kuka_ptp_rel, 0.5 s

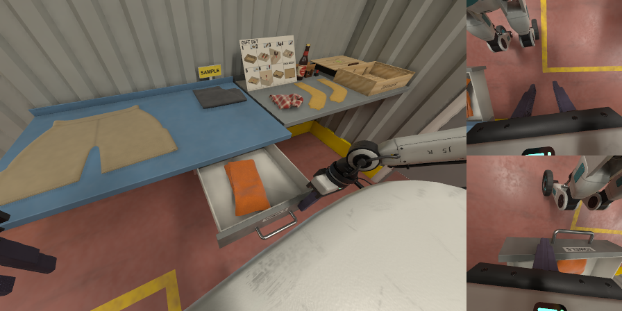R joints 43 111 -85 132 -91 39 -155, 228 -385 762, 11 25 -96, 12 96 26, 0. L joints 97 60 -83 125 100 -99 65, 359 239 948, 0 0 -100, 1 100 0, 45. Torso joints 311. Base. Head -32 46. Camera 138 -42 1282, 59 -37 -72, -52 -85 0

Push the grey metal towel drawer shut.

R: PTP_REL {A1 0.75, A2 -5.93, A3 3.31, A4 -2.51, A5 -11.67, A6 -1.10, A7 11.94}
